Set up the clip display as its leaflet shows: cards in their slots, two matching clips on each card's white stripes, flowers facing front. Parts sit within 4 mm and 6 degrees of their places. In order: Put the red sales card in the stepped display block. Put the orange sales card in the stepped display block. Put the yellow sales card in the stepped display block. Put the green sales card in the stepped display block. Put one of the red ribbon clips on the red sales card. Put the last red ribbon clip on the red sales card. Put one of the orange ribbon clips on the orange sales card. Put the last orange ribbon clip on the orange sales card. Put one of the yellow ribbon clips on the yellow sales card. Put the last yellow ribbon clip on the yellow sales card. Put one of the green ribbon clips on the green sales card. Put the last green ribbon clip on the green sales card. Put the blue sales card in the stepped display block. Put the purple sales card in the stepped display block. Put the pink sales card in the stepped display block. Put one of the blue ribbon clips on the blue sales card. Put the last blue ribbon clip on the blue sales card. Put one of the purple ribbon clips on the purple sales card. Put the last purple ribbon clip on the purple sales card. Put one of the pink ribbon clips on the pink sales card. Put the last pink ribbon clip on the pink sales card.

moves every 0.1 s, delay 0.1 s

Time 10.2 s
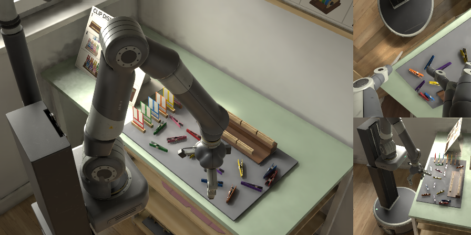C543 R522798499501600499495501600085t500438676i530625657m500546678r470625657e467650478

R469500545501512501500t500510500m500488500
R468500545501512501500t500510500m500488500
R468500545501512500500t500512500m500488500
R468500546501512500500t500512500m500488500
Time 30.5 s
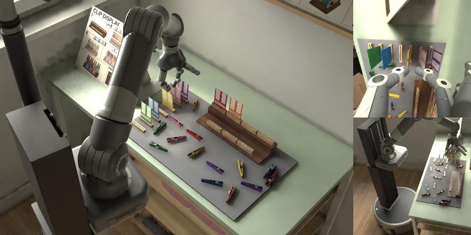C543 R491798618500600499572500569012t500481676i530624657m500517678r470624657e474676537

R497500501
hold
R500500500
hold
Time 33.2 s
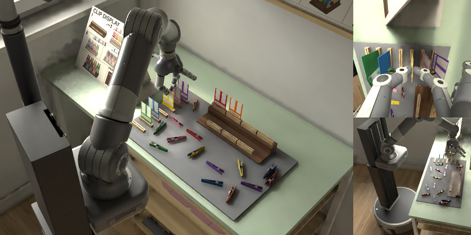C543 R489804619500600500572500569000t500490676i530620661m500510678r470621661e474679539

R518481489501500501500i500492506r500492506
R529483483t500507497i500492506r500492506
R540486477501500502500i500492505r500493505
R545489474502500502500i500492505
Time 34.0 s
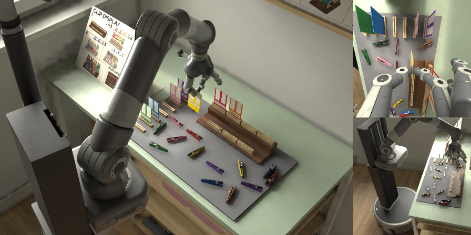C543 R520792601496600504572500570000t500490676i530601674m500510678r470608670e485671523

R548493472502500502500
R548493472502500502500i500498500r500498501
R548493472501501502500i500498501r500497502
R547493472501501502500i500497501r500496502
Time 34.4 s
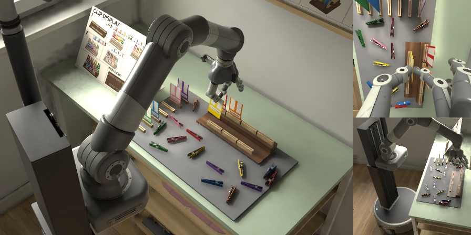C543 R540789588493599508572500570000t500490676i530597675m500510678r470604672e493671515

R548493472502500502500r500497501
R547494473502500501500
R541497476501500501500i500499500r500498501
R533499480501500501500r500496502
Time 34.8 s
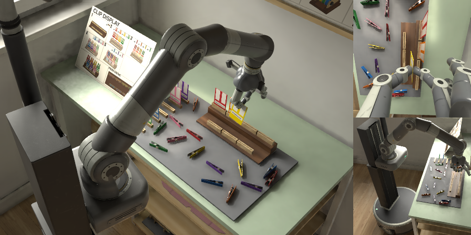C543 R561786576490599510572500569000t500490676i530595676m500510678r470600674e502674509

R521501487
R510502494
R503502499500500500500
hold
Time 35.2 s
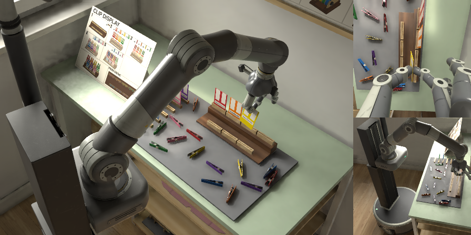C543 R569787571489599511572500569000t500490676i530594676m500510678r470597676e507677506

Rr500498500
hold
hold
R505503506
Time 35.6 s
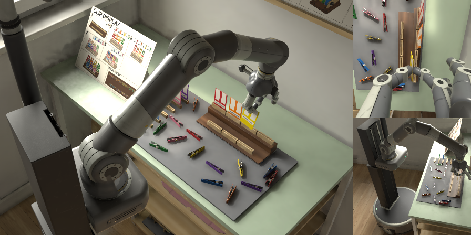C543 R569787571489599511572500569000t500490676i530594676m500510678r470594676e507677506

R510506511
R510507511
R507506507
R504506502501500499500
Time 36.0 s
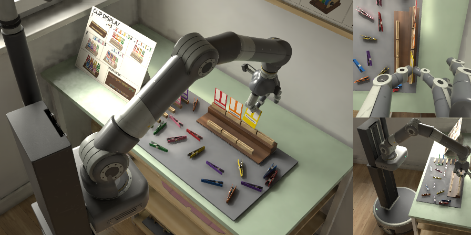C543 R573789575489599511572501569000t500490676i530594676m500510678r470594676e510682509

R502508499
R503507497
R503505497
R499504501497500498500
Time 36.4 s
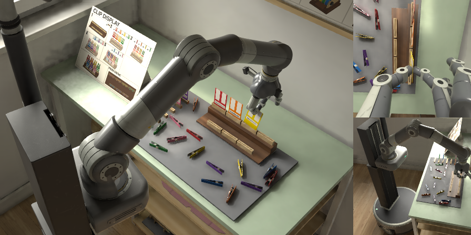C543 R574792575489599511572500569000t500490676i530594676m500510678r470594676e512683510

R495505505495500495500
R493506507494500493500
R493507505494500494500
R495507503495500495500
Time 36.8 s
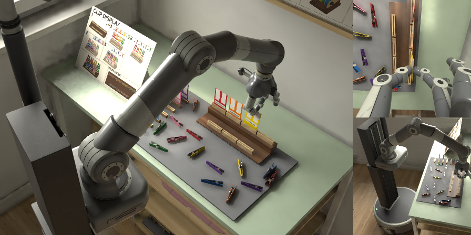C543 R572795577496600504572500569000t500490676i530594676m500510677r470594676e509683513

R496507503497500497500
R498505501
hold
hold
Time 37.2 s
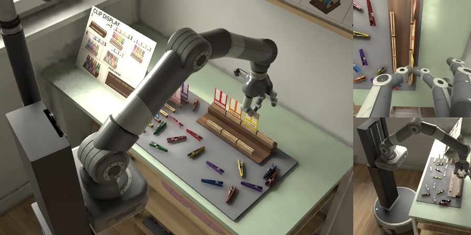C543 R571797577500600501572500569000t500490676i530594676m500509677r470594676e506683517

hold
Rt500505498m500492497
Rt500502499m500497499
Rt500499500m500501500
Rt500498500m500502500
R500496500t500497500m500503500
R499489500t500496500m500504500
R492480501t500493500i500514493m500505500r500514493
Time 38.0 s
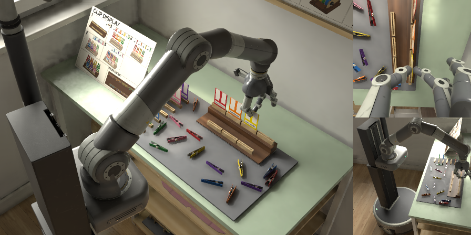C543 R571796578500600501572500569002t500487676i530594676m500512678r470594676e506682517

R483477503i500517491r500520489
R467483506t500496500i500520488
R453494508i500517488r500515490e478481496
R447502510i500513491r500512491e478483498
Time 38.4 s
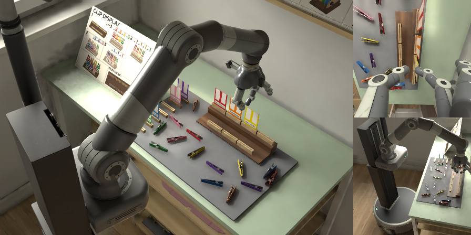C543 R560788579500600501572499569012t500481676i530613666m500516678r470613666e500676515

R447505510i500508493
R446505510r500504496
R446505510i500502498r500502498
R445506510i500502499
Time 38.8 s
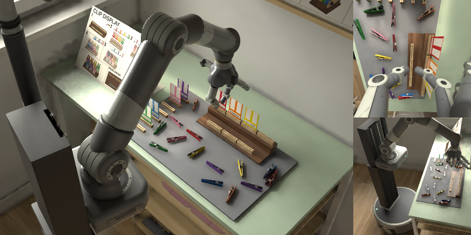C543 R536790584500600501572499569012t500481676i530623658m500516678r470623658e490669515

R446506510r500501499
R446506510
R446506510
R446506509
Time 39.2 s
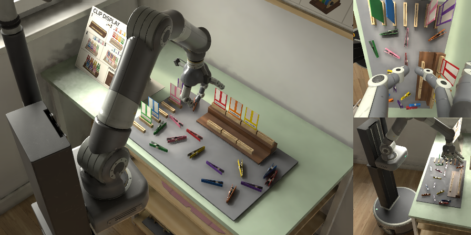C543 R512793589500600501572499569012t500481676i530625657m500516678r470624657e480664516

R446505510
R446505510
R446506510
R447506509
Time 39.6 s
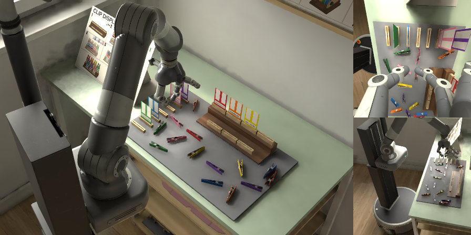C543 R488795593500600501572499569012t500481676i530625657m500516678r470624657e471663519

R450506509
R462506507
R475505504
R488503502
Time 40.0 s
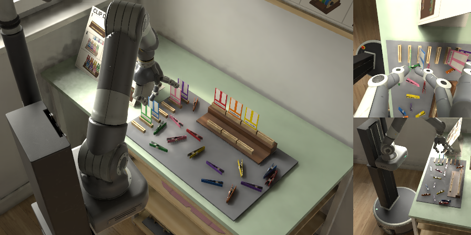C543 R469798597501600500572499569012t500481676i530625657m500516678r470624657e464663523

R495501501
hold
hold
hold
hold
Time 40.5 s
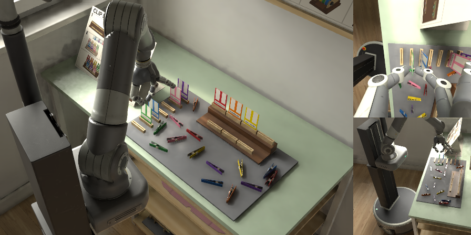C543 R467798597500600501572500569012t500481676i530625657m500516678r470624657e463663524

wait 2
R501504501
R502508501
R503513502499500500500
R503515502
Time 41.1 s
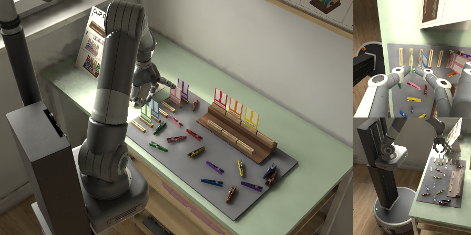C543 R467800598500600501572500569012t500481676i530625657m500516678r470624657e463664525

R502513501
R500509500
R500504499
Rm500501501
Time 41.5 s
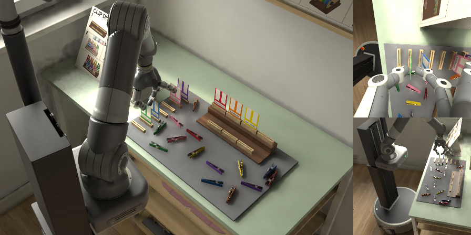C543 R468806598500600500572500569012t500481676i530625657m500516678r470624657e465667528

hold
hold
Rt500505500m500495500
hold
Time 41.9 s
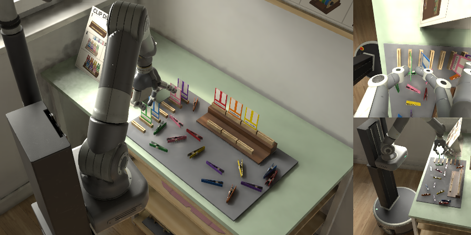C543 R468806598500600500572500569013t500481676i530625657m500517678r470624657e464667528

R499501499t500505500m500495500
R498502498t500505500m500495500
R497502497t500505500m500495500
R497502497t500505500m500496500
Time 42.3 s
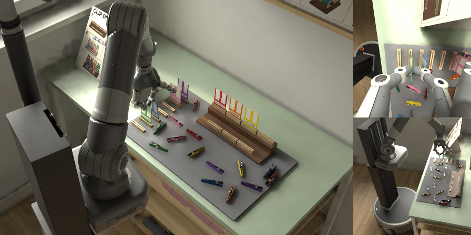C543 R467806598500600500572499569000t500487676i530625657m500510678r470624657e464666528

Rt500502499i500499501m500496498r500499501
R500499499t500504498i500496503m500492496r500495504
R500495499t500506496i500492507m500489494r500493506
R501490499i500492506r500492506
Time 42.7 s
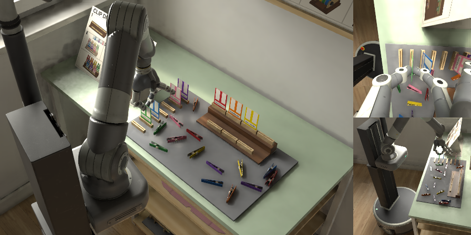C543 R467806597500600500572500569000t500488676i530622660m500509678r470622659e464666528

R504484498t500507497i500492506m500489495r500492506
R510480495i500492506r500492506
R524483488501499501500i500492505r500492505
R537488480i500492505r500492505
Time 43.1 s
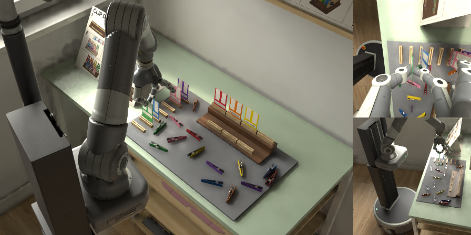C543 R470799596500600500572500570000t500489675i530612667m500508677r470612667e464663524

R546491477501500502500i500492505r500492505
R549493476501501502500i500492505r500492505
R551494477501500501500i500493504r500492504
R550494477501500501500i500496502r500492504
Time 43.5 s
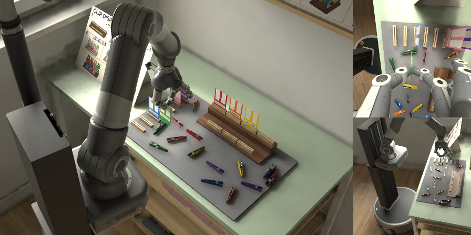C543 R490795585498600502572500570000t500489675i530602673m500508677r470602673e470660514

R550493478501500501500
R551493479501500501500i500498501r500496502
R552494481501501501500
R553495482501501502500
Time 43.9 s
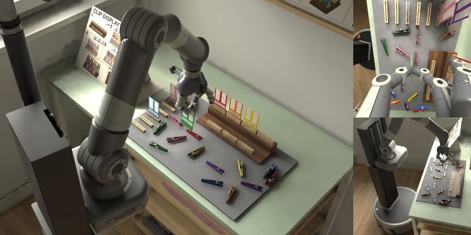C543 R513792576496600505572500570000t500489675i530599675m500508677r470595676e477659508

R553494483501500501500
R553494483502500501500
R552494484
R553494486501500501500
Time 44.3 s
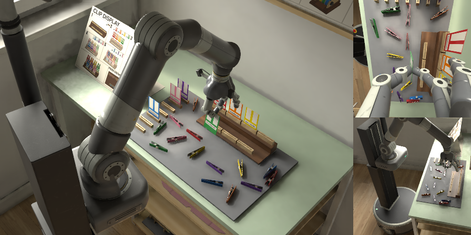C543 R536789568493600507572500570000t500490675i530598675m500507677r470595676e486662504

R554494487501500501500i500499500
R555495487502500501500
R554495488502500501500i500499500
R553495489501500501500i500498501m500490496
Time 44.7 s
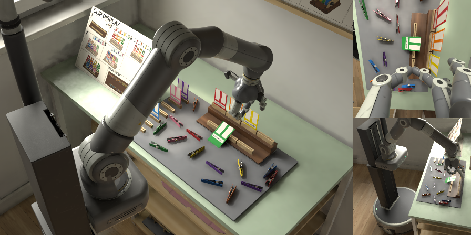C543 R560787562491599509572500570000t500490675i530597676m500508677r470595676e498668502

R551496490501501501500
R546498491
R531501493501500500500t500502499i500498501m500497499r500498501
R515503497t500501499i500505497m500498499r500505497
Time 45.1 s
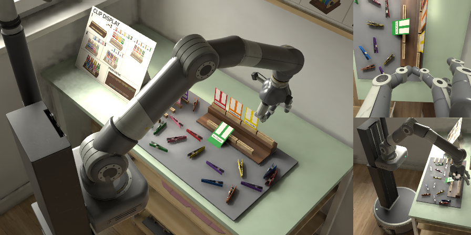C543 R581785558489599510572501569000t500489675i530595676m500508677r470595676e510678502

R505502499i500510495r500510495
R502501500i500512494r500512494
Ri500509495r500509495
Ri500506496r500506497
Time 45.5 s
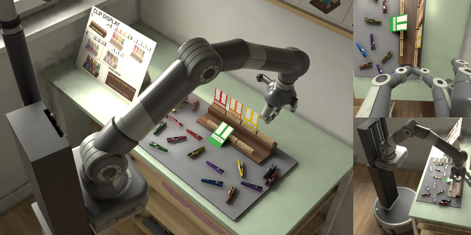C543 R583786557489599511572500570000t500488675i530605671m500509677r470605671e513681502

Rr500504498
hold
R499500500500501500500t500501499i500502499m500498499r500501499
R495501503499506500500t500491501i500505497m500508501r500504497
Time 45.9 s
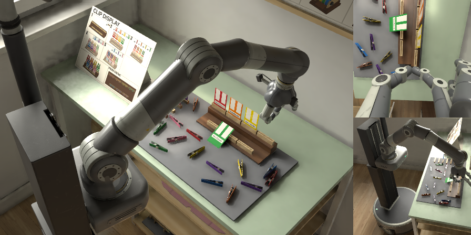C543 R583786557490599511572500569000t500488675i530609668m500509677r470610669e513680502

R489501507498514500500t500474502i500510493m500527502r500511492
R480502512497524500500t500463501i500513490m500538501r500514489
R474502516496532500500t500468500m500532500
R471502518495536499500i500506495e477487515
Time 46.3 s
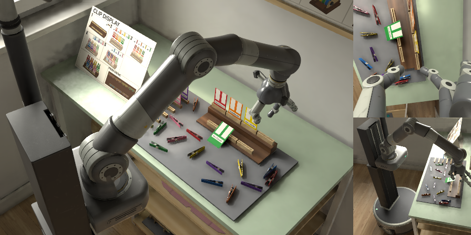C543 R577787561492599510588502547052t500462677i530621660m500537679r470621660e509678504

R470503519495537499500t500492499m500507499
R470505518496537499500
R470508519497537499500
R469517519497538498500
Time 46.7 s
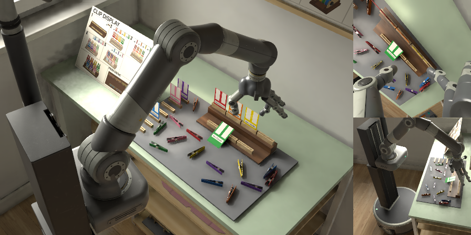C543 R564789569498600506600502491076t500450676i530625657m500549678r470624657e498672512

R470525519498538497500
R472531518499535497500
R476533515499530498500
R484528510500520498500
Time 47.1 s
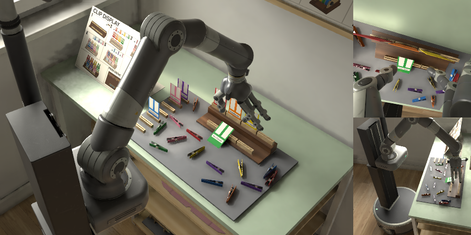C543 R552801578504600503580498440076t500450676i530625657m500549678r470624657e489673523

R491520505500511499500
R496510502500505500500
R499504501
R500501500
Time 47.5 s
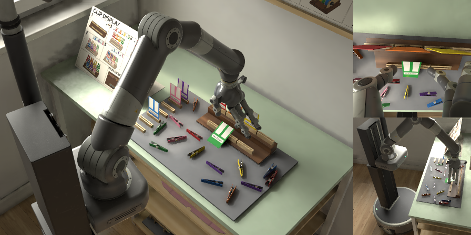C543 R548808580505600501570497428076t500450676i530625657m500549678r470624657e486676529

hold
hold
hold
R500504500
R500508500
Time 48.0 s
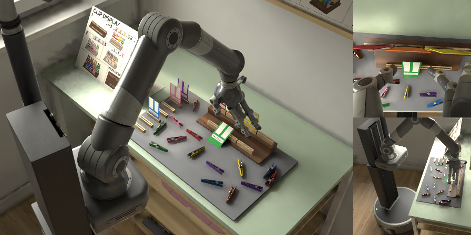C543 R548808580505600502570497429076t500450676i530625657m500549678r470624657e486676529

R500514500
R500518500500501499500
R501518500
R500514500501500500500
